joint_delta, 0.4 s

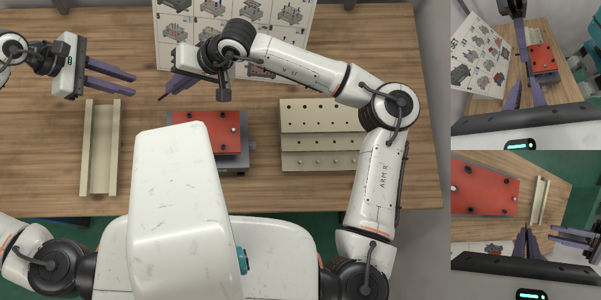R joints 94 16 -88 87 -73 63 -115, 458 115 232, -3 55 -83, -6 83 55, 5. L joints 83 70 -77 100 -53 72 -61, 454 215 245, 5 -71 -71, -100 -7 0, 24. Torso joints 382. Base. Camera 91 -22 1104, 25 1 -97, 5 -100 1

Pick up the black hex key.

R586444467464510641545495 L501500501498501503499500 B500500500
